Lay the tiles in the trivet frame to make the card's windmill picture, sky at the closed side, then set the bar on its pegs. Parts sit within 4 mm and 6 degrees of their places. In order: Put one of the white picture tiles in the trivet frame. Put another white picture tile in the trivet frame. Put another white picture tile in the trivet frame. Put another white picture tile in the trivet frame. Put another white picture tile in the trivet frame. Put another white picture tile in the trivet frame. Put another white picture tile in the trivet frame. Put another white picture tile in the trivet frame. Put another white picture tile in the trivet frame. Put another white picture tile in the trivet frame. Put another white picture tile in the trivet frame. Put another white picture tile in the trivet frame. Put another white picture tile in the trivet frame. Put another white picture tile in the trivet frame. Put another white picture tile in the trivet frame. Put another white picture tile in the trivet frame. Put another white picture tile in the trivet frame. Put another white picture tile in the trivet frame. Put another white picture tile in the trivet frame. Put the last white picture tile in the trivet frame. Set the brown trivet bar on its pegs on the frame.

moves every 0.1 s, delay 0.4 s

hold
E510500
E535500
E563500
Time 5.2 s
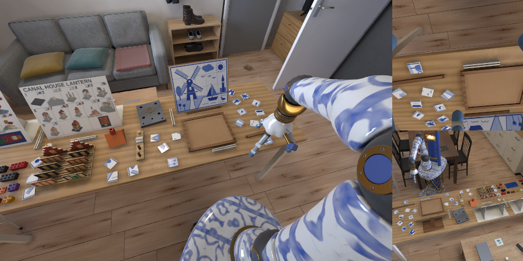C553 R569627331500600500408500539142t500418647i571541647m429541647e550529261 E523554

E582500
E577500
E553500
hold
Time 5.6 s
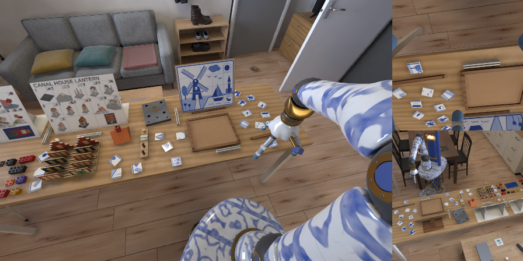C553 R576627326500600500411500546142t500418647i571541647m429541647e551529257 E527554

hold
hold
hold
hold
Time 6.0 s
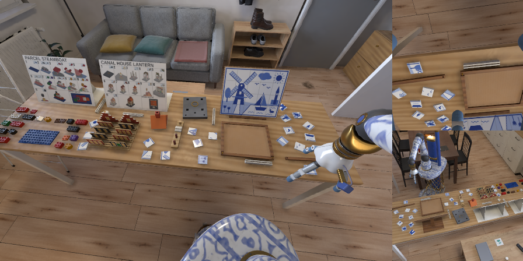C553 R600627300500600500428500570142t500418647i571541647m429541647e556529241 E544554

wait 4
Rt500497498
Rt500497499i496498502m504498502
Rt500497499
Rt500497499i496498502m504498502
Ri496497502m504497502
Rt500497499i496497502m504497502
Rt500497498i496497501m504497501
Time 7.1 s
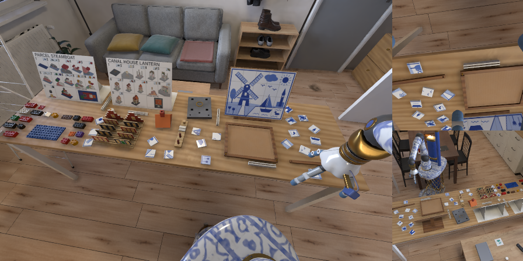C553 R601627298500600500430500571142t500415645i569540648m431540648e556529240 E545554

Ri496498501m504498501
Rt500498498i495498501m505498501
Rt500501500i495498501m505498501
Rt500502501i496498501m504498501
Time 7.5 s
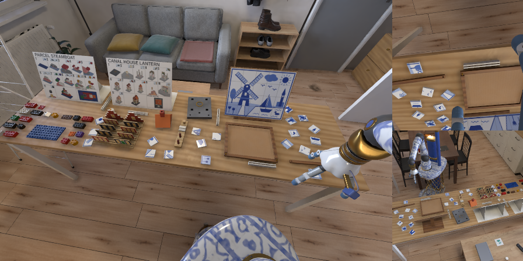C553 R601627298500600500430500571141t500412644i564537650m436537650e556529240 E545554

Rt500503501i496497501m504497501
Rt500502501i496497501m504497501
Rt500502501i496497501m504497501 B500502500
Rt500502501i496498501m504498501 B500507501
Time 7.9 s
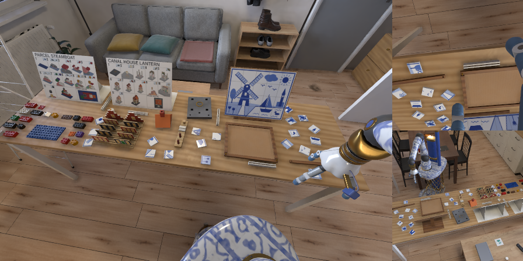C553 R601627298500600500430500571135t500411643i559535651m441535651e556529240 E545554

Ri495498501m505498501 B499512501
Ri495498501m505498501 B499517502
Rt500502501i496497501m504497501 B499521503
Ri496497500m504497500 B498525503
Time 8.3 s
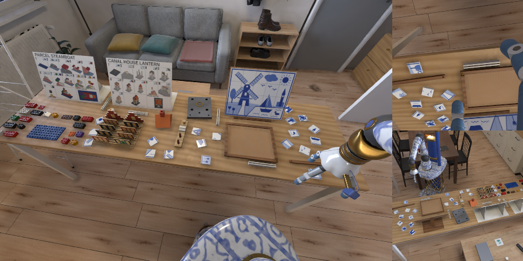C553 R601628298500600500430500571126t500414644i555531652m445531652e556529240 E545554

Rt500502500i496497500m504497500 B498529503
Ri495498500m505498500 B498534504
Rt500502500i495498500m505498500 B498538505
Rt500504501i496498500m504498500 B497541505
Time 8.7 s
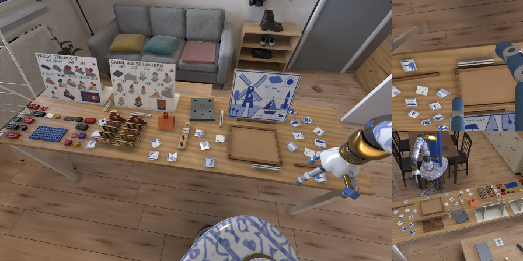C553 R601628298500600500430500571117t500416645i550529653m450529653e556529241 E545554

Rt500504501i496497500m504497500 B497544505
Rt500504501i496497500m504497500 B497546505
Rt500504501i496497500m504497500 B497549505
Ri496498500m504498500 B497550506
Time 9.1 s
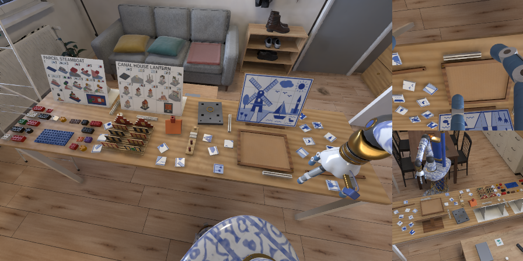C553 R601628298500600500430500571106t500418645i544526653m456526653e555529242 E545554

Rt500503500i496498500m504498500 B497552506
Ri496498500m504498500 B496553506
Rt500502500i496498500m504498500 B496554506
Rt500503500i496498500m504498500 B497554506
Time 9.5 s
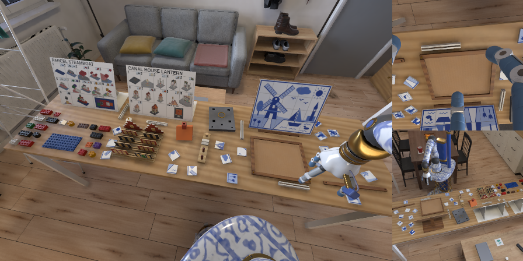C553 R601628298500600500430500571096t500423646i540523653m460523653e556529240 E545554

Ri496497499m504497499 B497554506
Ri496497499m504497499 B497553506
Ri496498499m504498499 B496551506
Ri496498499m504498499 B497550506
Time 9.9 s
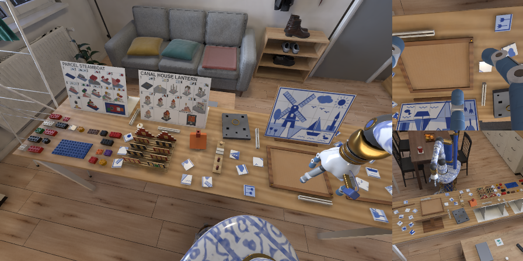C553 R601627298500600500430500571087t500427647i535520653m465520653e554529242 E545554

Ri496498499m504498499 B497548506
Ri496498499m504498499 B497545505
Ri496498499m504498499 B497542505
Ri496498499m504498499 B498539505
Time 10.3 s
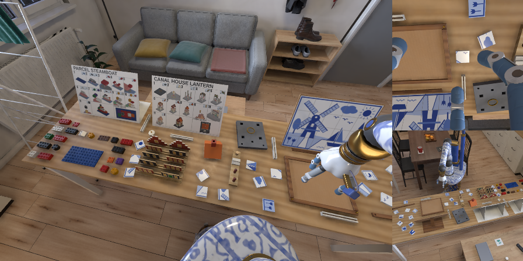C553 R601627298500600500430500571078t500429647i531517652m469517652e557529240 E545554

B498536504
Ri497498500m503498500 B498532503
B498528503
Ri497498500m503498500 B498523503
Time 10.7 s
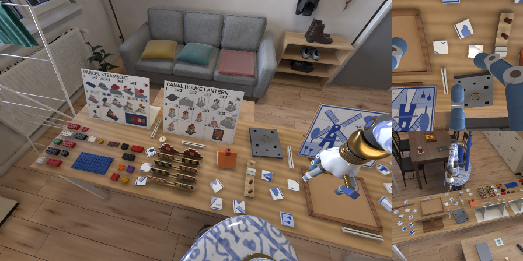C553 R601627298500600500430500571072t500429647i526515651m474515651e557529240 E545554

Ri497498499m503498499 B499519503
Ri496498499m504498499 B499514502
B499510501
Ri497498499m503498499
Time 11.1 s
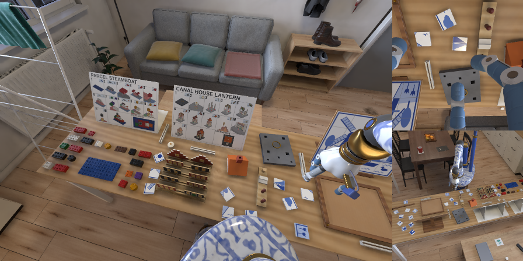C553 R601627298500600500430500571066t500429647i523513651m477513651e556529241 E545554

Ri497498499m503498499
hold
Ri498499500m502499500
Ri498499500m502499500
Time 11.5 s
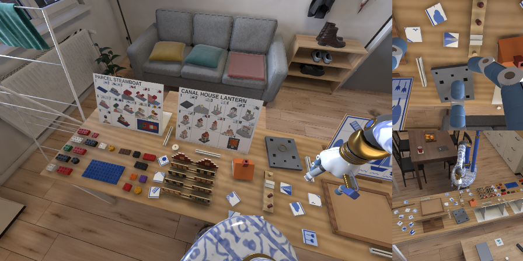C553 R601627298500600500430500571060t500429647i519511650m481511650e557529240 E545554

Ri498499500m502499500
Ri497498499m503498499
Ri497498499m503498499
Ri497498499m503498499
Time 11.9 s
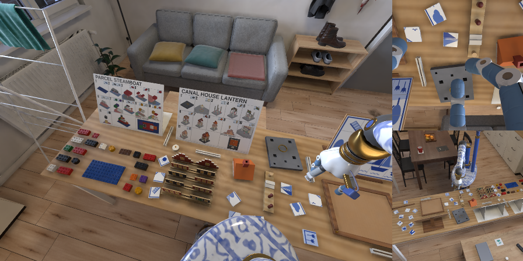C553 R601627298500600500430500571056t500429647i516509649m484509649e556529240 E545554

Ri497498499m503499499
Ri497499499m503499499
R492502501500498500500i497499499m503499499
R481505502501496500500i497499499m502498499
R465508504501492500500i498498499m502498499
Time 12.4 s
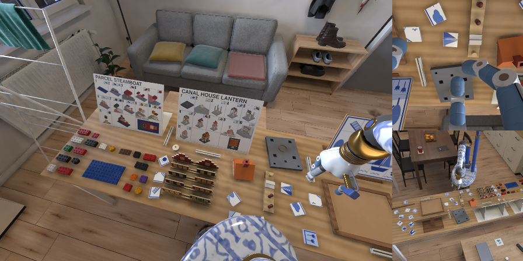C553 R601627298500600500430500571050t500429647i512507648m488507648e556529240 E545554

R450511506501488501500i498498499m502498499
R440512507501484502500m502499500
R436512507501482502500m502499500
R434511507501479502500i499500500
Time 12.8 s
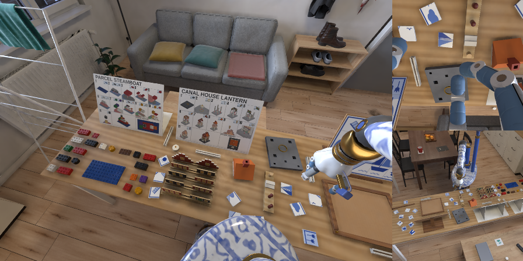C553 R595629299500600501427499568046t500429647i509506647m490506647e556529239 E545554

R433510508501477503500
R432510508501476504500i499500500
R433510508501476504500
R433509508500475504500
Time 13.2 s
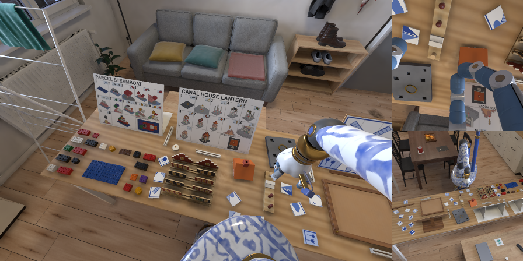C553 R570634302498600501413498549043t500429647i508504647m492504647e552528235 E545554

R433509508500474504500
R432510508500473504500
R432510508500473504500
R432510509500474504500
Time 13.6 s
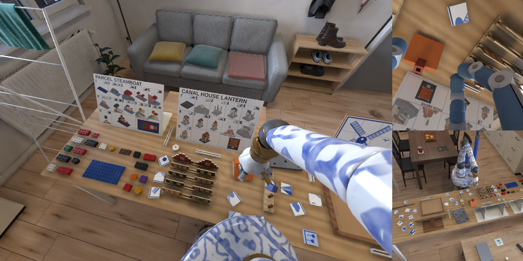C553 R542639305494600501401494516043t500429647i508504647m493504647e549528238 E545554

R433511509500474504500
R433513508499474504500
R433514508499475503500e473520537
R434516509499476503500e469525536
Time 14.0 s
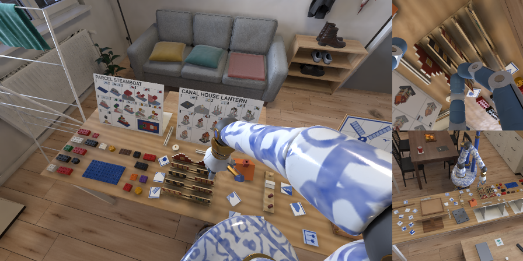C553 R510643309490599497404490473043t500429647i508504647m493504647e543532252 E545554

R434519509499477503500e467530536
R438525508499479503500e466535535
R441532507499480503500e464539533
R453539506499483502500
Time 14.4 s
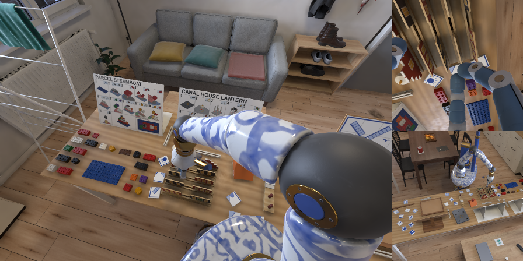C553 R481649313489599490421486440043t500429647i508504647m493504647e532540268 E545554

R467543505499487502500
R480539504500491502500
R489529502501495501500
R496517501501498501500
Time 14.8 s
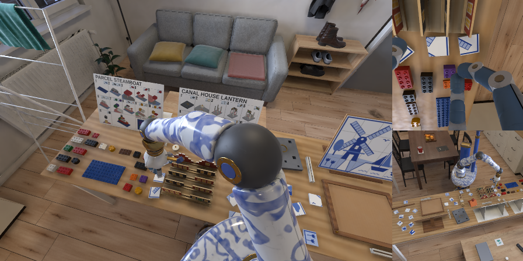C553 R459660315490598485440482422043t500429647i508504647m493504647e521552279 E545554

R499507501
hold
hold
Ri498499499m502499499
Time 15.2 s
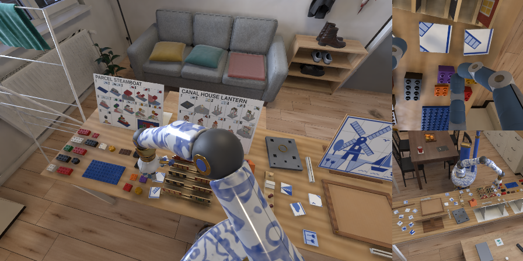C553 R452674316491598483450481416043t500429647i508504647m493504647e512566287 E545554

Ri496498498m504498498
hold
Ri496498498m504498498
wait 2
Ri496499498m504499498
hold
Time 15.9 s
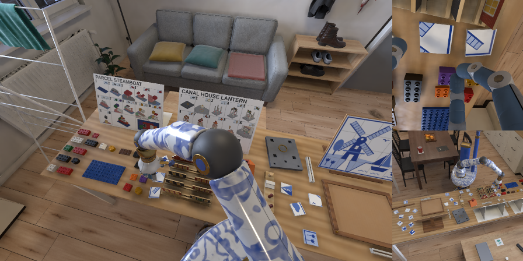C553 R451675316490598484450481416040t500429647i506502646m494502646e512566288 E545554

hold
R495510502497500501500
R490520503495501503500
R490523502496503503500
R492520500498504502500
R496516498499503501500
R498513500
R500508499
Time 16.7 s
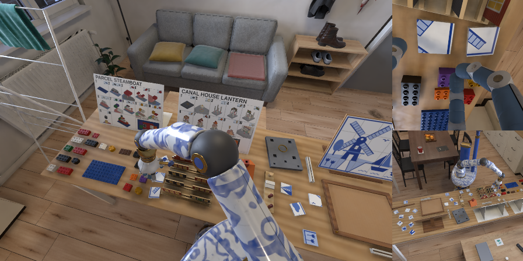C553 R449680317488597480450477417040t500429647i506502646m494502646e511571291 E545554

R500505498
R499502495
R499502491
R498502488t500501501
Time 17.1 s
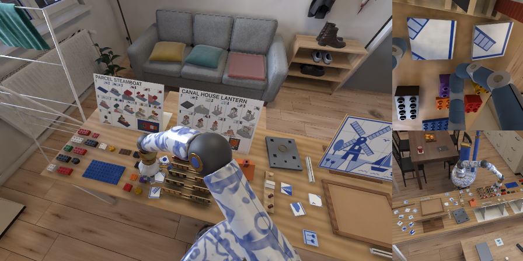C553 R447687317486597478447474419040t500429647i506502646m494502646e509577293 E545554

R497501486t500503502
R497501485
R497501485t500503501
R497502486
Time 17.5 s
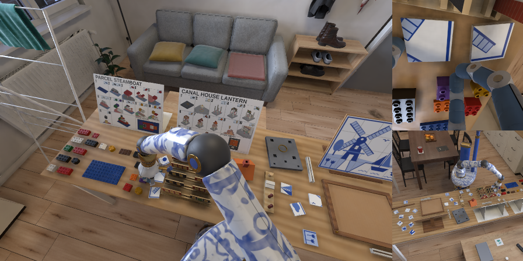C553 R446688315486597479447475419042t500427646i506502646m494502646e509577292 E545554

R497502488
R498501490
R498501491
hold
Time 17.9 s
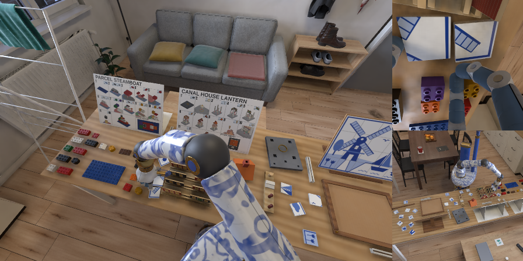C553 R445688310486597480447476419042t500426647i506502646m494502646e507574291 E545554

hold
hold
R499500497
R499500496
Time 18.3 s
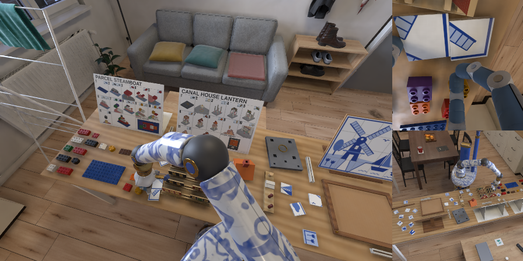C553 R444688306486597480447476419043t500425646i506502646m494502646e506573289 E545554

R498500495
R498500495
hold
hold
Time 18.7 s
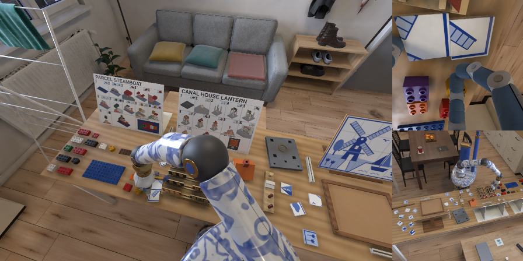C553 R444688305486597479447475419042t500426647i506502646m494502646e506573289 E545554

R501499502t500503501
R501497504
R501488501500501500500
R501478497501506499500
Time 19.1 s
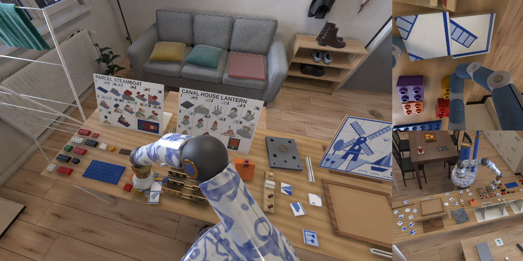C553 R443688304486597479447475419042t500427647i506502646m494502646e506573289 E545554

R501473492504520497500e496470474
R500475488506535494500
R500482482507543491500
R500491480506545489500
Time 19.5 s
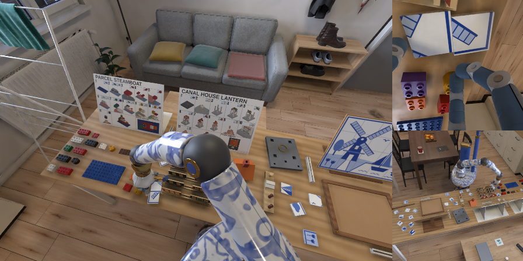C553 R444683304486597480444475421040t500429648i506502646m494502646e508569287 E545554

R500501482504542489500
R499510484503537490500
R500516488501525493500
R500517492501514496500
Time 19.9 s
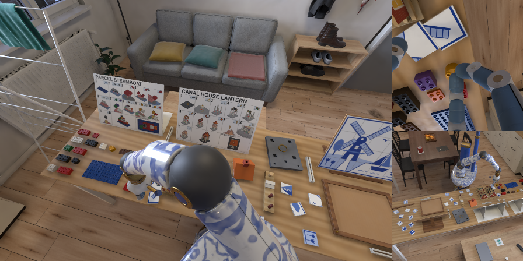C553 R444676299489599494411488456040t500429648i506502646m494502646e503559274 E545554

R501511496500507498500
hold
R500500500
hold
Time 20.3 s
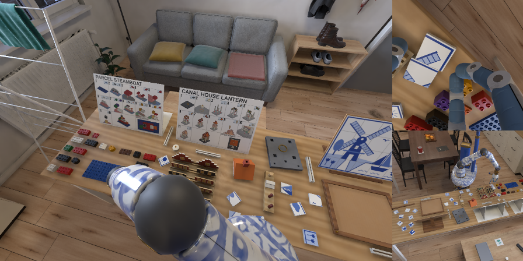C553 R444681293501600500400501502040t500429648i506502646m494502646e492560261 E545554

R500501501
R500505505500498500500
R499509510
R499511512500498500500
R499511511500498500500
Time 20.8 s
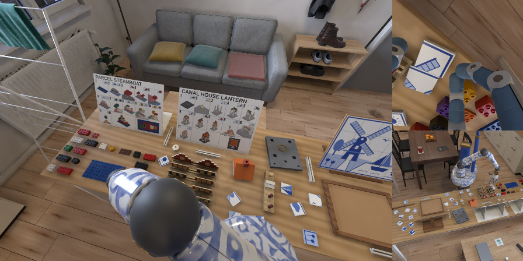C553 R444682292502600500400502505040t500429648i506502646m494502646e491561261 E545554

R499511508500498500500
R500511506
R500509503
R500507501
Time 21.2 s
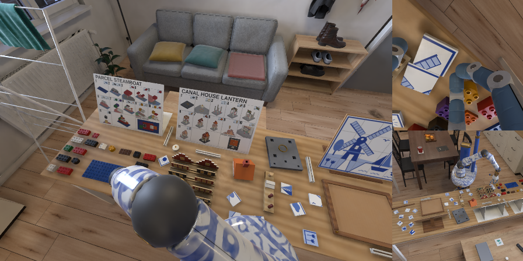C553 R444686296502600500400502502040t500429648i506502646m494502646e489565265 E545554

R500504500
hold
hold
hold
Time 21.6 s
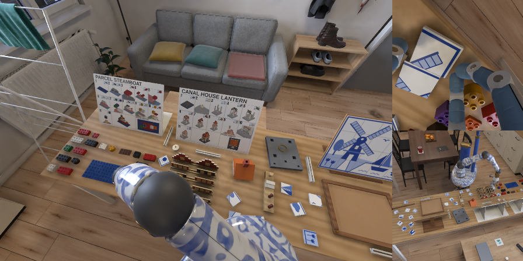C553 R444690298502600500400502500040t500429648i506502646m494502646e488568267 E545554

R500501499
R500502499
R500503500
hold
R501502500m504499498
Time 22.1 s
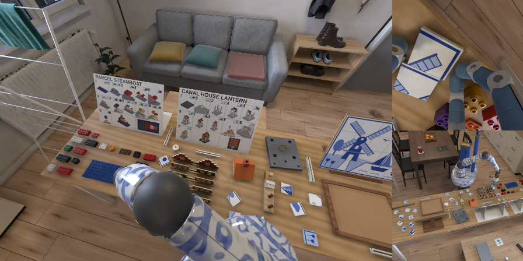C553 R444691298502600500400502501040t500429648i506502646m494502646e488569267 E545554

R501500500i495499498
hold
R500500500
hold
hold
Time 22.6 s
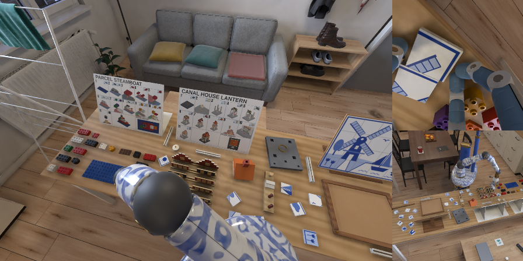C553 R444692298502600500400502501040t500429648i506502646m494502646e488569267 E545554

hold
Rt500507501
hold
Rt500507501
Rt500507501
Rt500507501
Rt500507501
Rt500507500i496499498
